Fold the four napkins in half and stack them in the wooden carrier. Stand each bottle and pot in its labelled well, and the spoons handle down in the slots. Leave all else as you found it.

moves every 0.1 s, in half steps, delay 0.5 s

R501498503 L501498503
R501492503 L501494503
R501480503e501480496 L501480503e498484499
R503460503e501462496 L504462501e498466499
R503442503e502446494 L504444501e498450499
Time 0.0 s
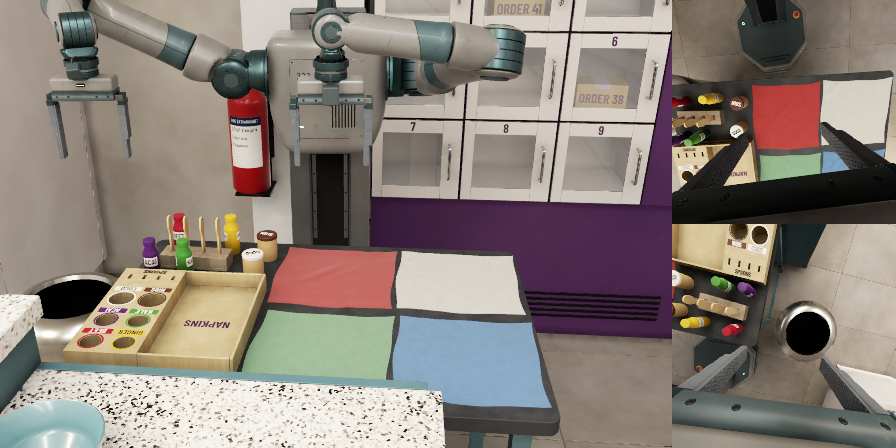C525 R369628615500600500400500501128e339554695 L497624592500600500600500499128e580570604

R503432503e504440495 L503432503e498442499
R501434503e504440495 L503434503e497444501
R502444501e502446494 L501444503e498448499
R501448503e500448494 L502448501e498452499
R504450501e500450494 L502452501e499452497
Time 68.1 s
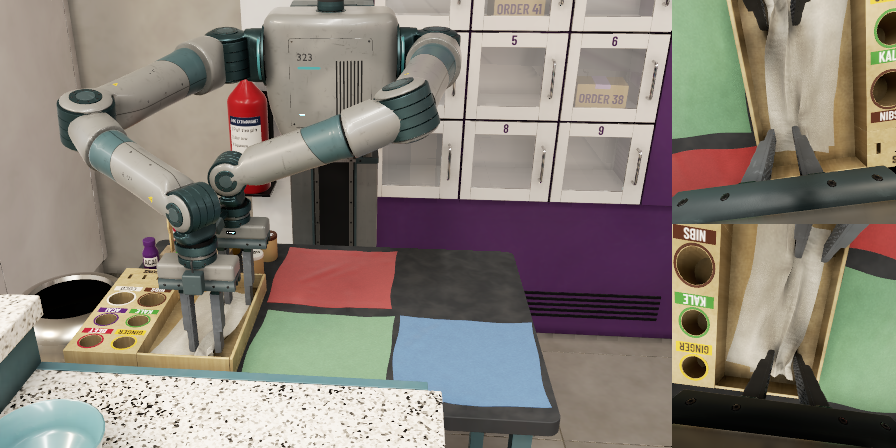C525 R442680510500600500600500490030e385593570 L451682553500600501400500510029e531586556

R501506503
hold
hold
hold
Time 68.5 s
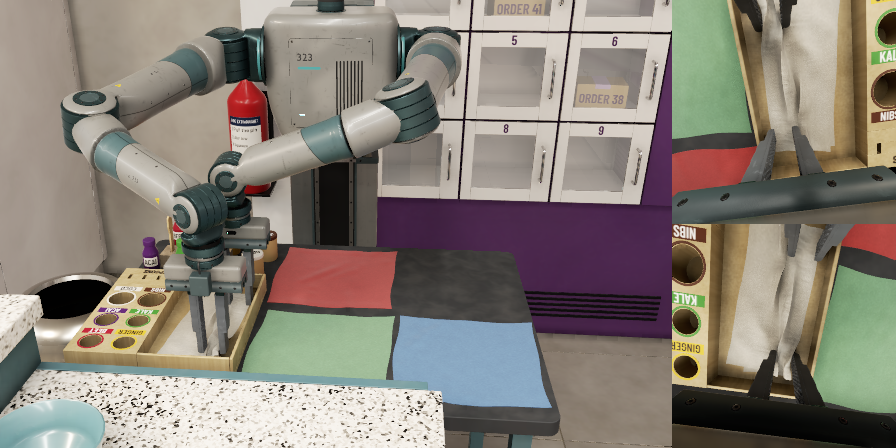C525 R445681510500600500600500491027e387594569 L451682553500600501400500510029e531586556

R501502503 L502500501
L502502501
L502504501
L501506503
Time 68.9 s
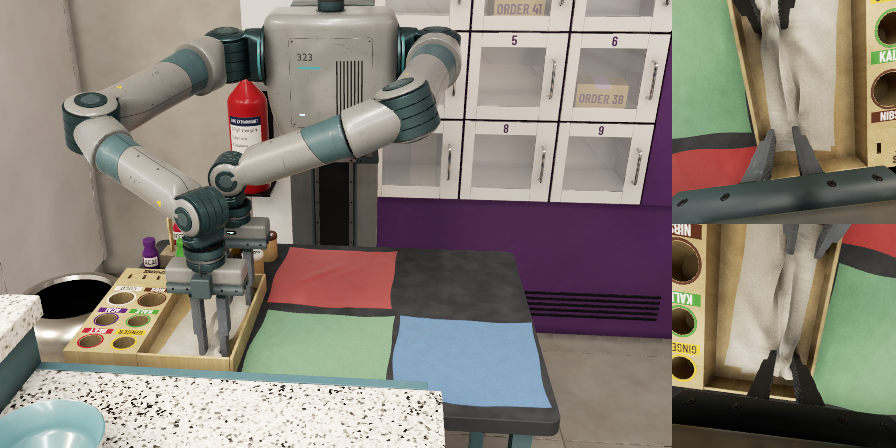C525 R445682510500600500600500491027e387594569 L451682553500600501400500510029e531586556

R501504503
L502504501
hold
R501504503502500501495 L504502501500500500494
R504502501 L506504502
R507502503500500500495 L508504501500500500490
R510502502 L510502502
R512504502501498498495 L513502501500500500494
R512502502 L513502501
R512502502501500498493 L513504501500500500494
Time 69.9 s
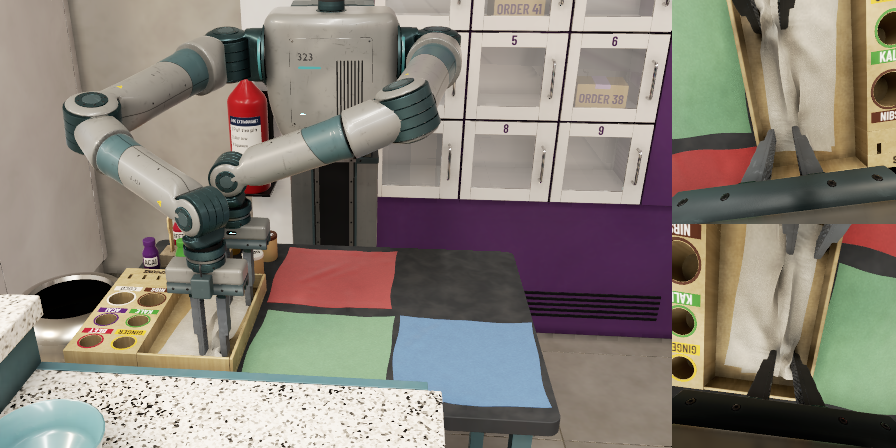C525 R445682510500600500600500490022e387594569 L451682553500600501400500510028e531586556

R516502502500500500493 L517502500498500499494
R516504502 L514504501500500500495
L513504501
R508502501
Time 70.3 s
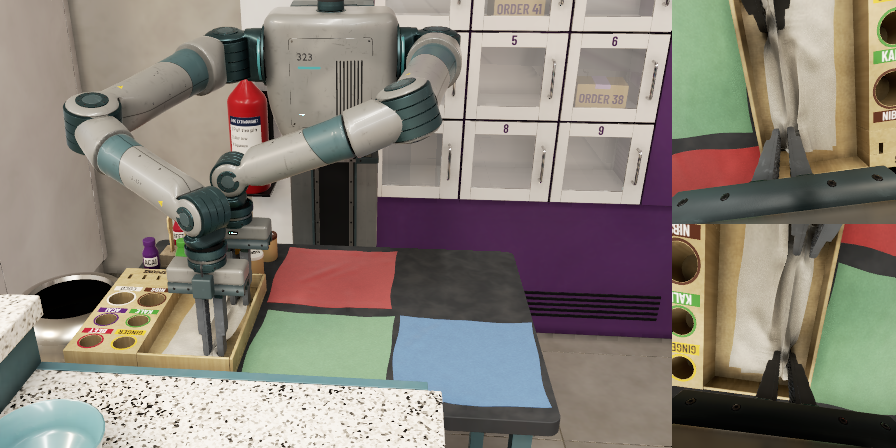C525 R446682510500600500600500490013e388594568 L452682553500600501400500510013e532586556

hold
L506502502
hold
hold
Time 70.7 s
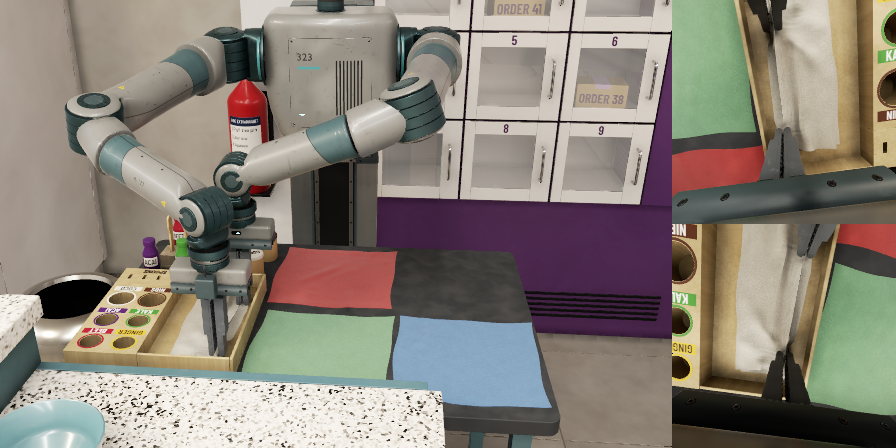C525 R447682510500600500600500491005e389594568 L453682553500600500400500510002e534585556

R506498500498500499503
R508498501499500497510
R511498500
R513498501499500497506
R513496501
R510496502
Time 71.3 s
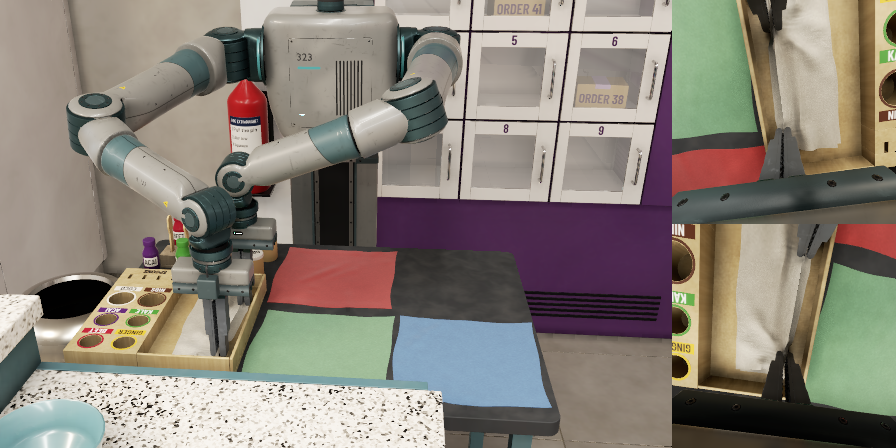C525 R448682510500600501600500491005e389594568 L454682553499600500400499510002e534586556

R508492501
R506490502
R504488501
R501488503
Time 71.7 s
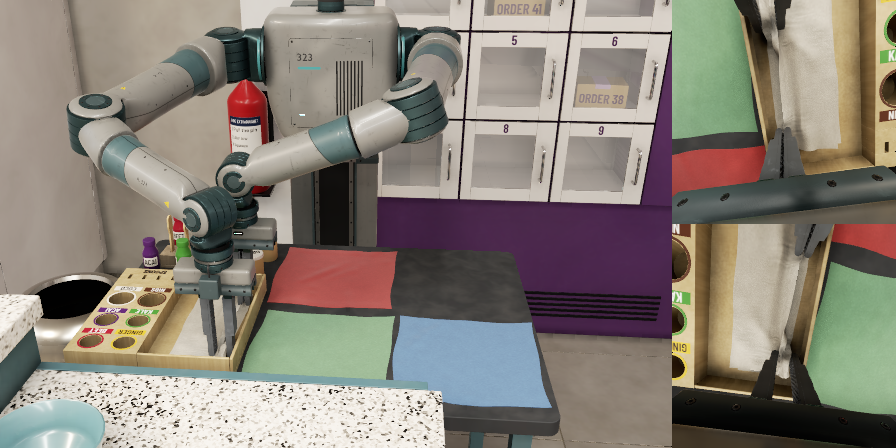C525 R449682509501600500600499491021e390595567 L454682553499600501400499510002e534586556

hold
hold
hold
hold
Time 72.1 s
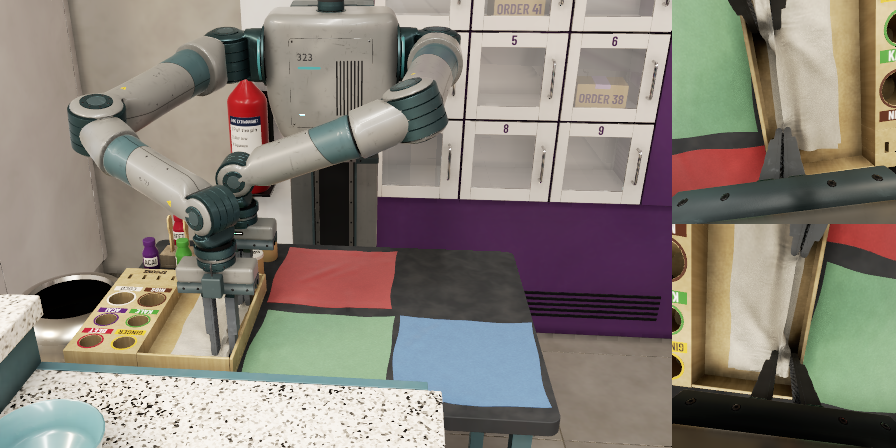C525 R450682509501600500600499491021e390594567 L454682553499600501400499510002e534585556

R499494502501500503500 L504500501499500497512
R497492501500500504497 L504496501499500497517
R499488502 L501492503
R499484502499500502503 L501486503498500499500
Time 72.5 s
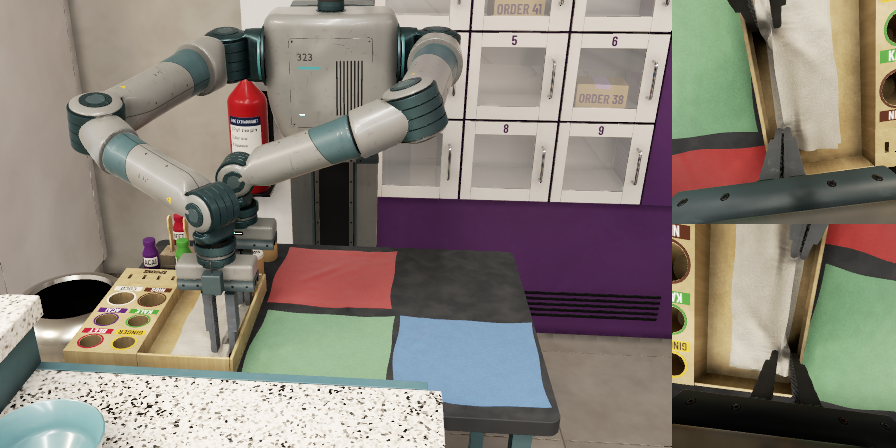C525 R450680509501600500600499491021e390594567 L454682553499600501400499510002e534585556

R499480502 L499474502
R499478502 L499464502498500499503
R494472504 L494458504
R485466505500500500504 L485458505500500500503
R468470505 L467466507
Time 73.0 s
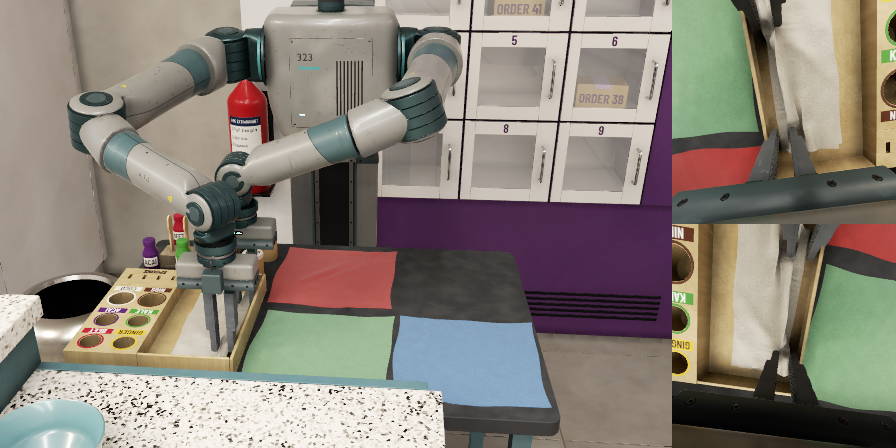C525 R450680509500600500600500491018e390593567 L454682553500600500400500510019e534585556

R452478507500500500503 L452478507500500500503
R435492507 L437492508
R428500508e459498523 L428502508
R437514508e466506521 L437514508
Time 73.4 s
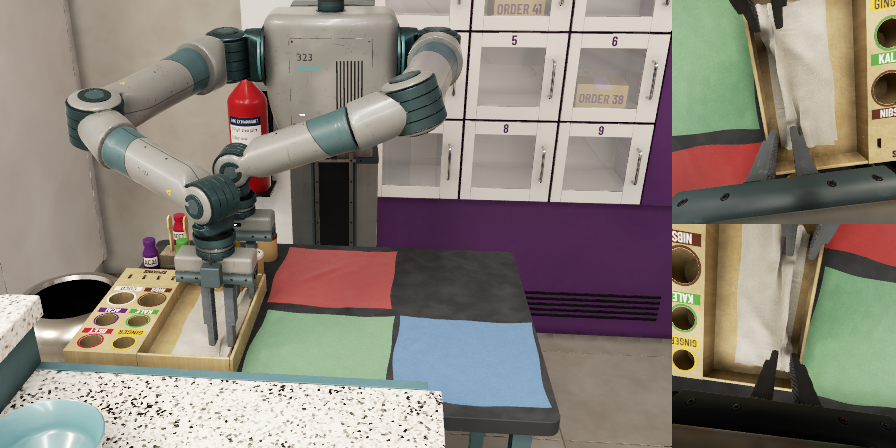C525 R449676509499600500600501491021e389592567 L454677553501600499400501510022e534582556

R454522508e477508515 L452524507
R472532506 L475532503
R488536504 L489536502
R497532503 L497532501
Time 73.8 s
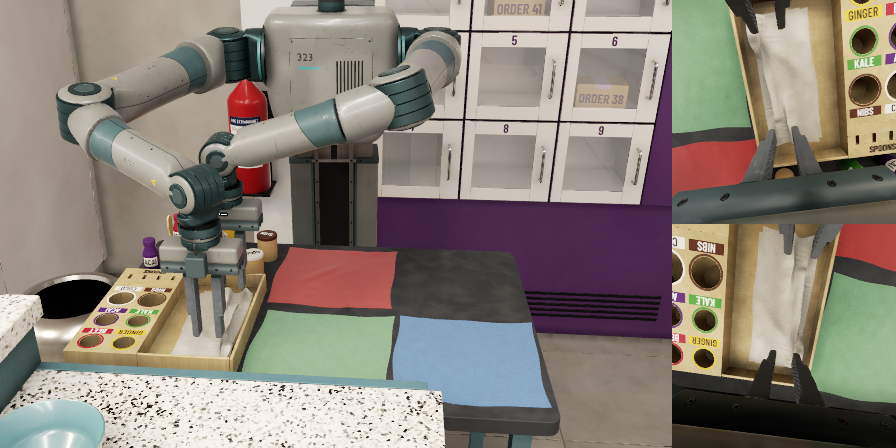C525 R442673510500600500600500491028e384590570 L447673553501600499400501510028e527580557

R501526503 L499526502
R501516503 L501516503
hold
hold
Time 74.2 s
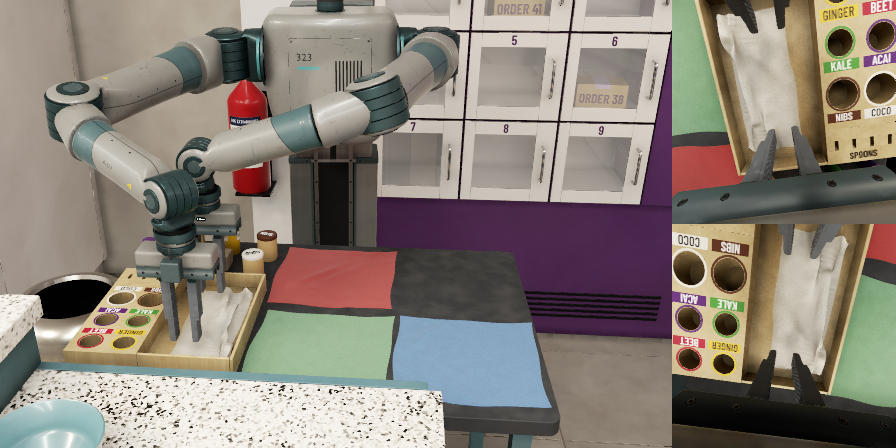C525 R433676511500600500600500491028e378590574 L437677554501600500400501510028e518584561

hold
hold
R502500501 L501500503
R502502501 L501502503
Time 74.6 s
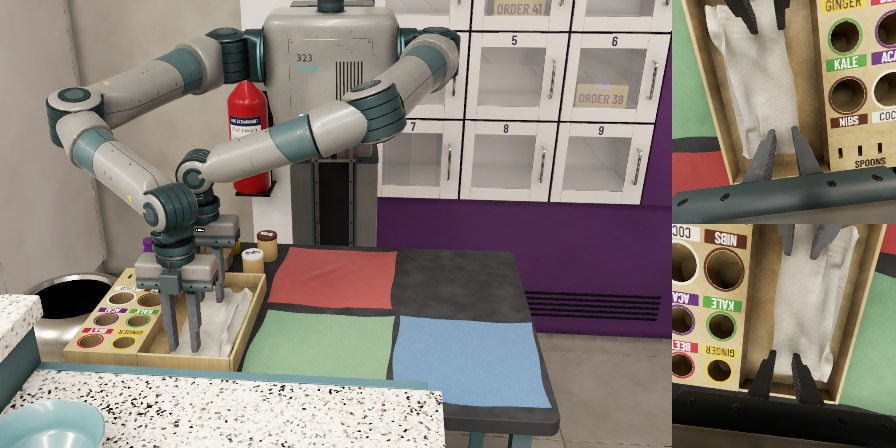C525 R432681511500600500600500491028e378593574 L437682554501600500400501510028e517588561

R502504501
R501506503
R501506503
R501506503 L504502501
hold
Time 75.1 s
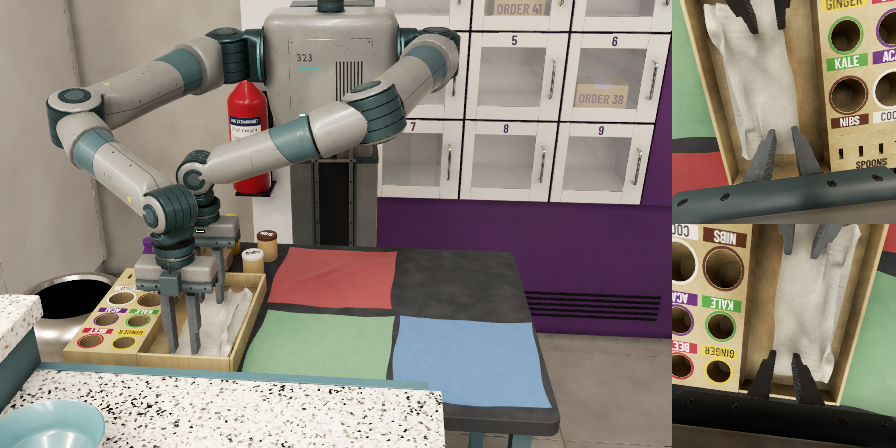C525 R432682511500600500600500491028e378593574 L437682554501600499400501510028e517588561

hold
R501504503
R501504503500500500496 L501504503500500500496
hold
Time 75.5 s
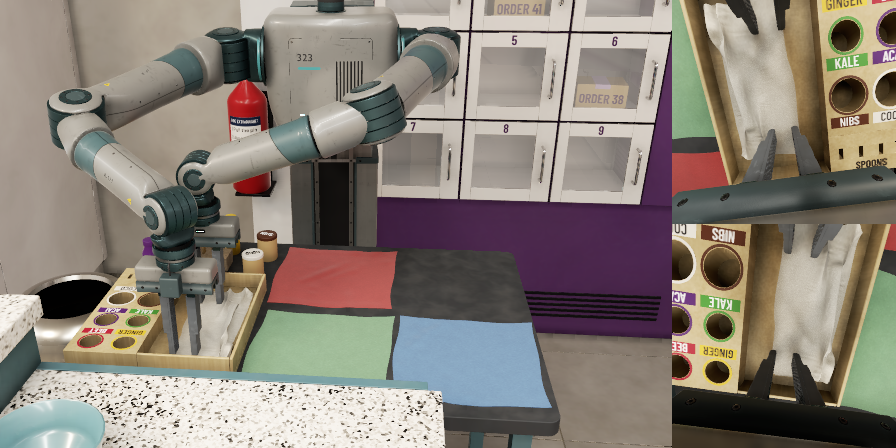C525 R432682511500600500600500491028e379594574 L437682554501600499400501510028e517588561

R499504504500500500496 L499502502500500500493
R497502503 L499502504
R494502504502500501496 L497502503501500498497
R494504504 L497502503
R494504504500500500496 L495502502500500500496
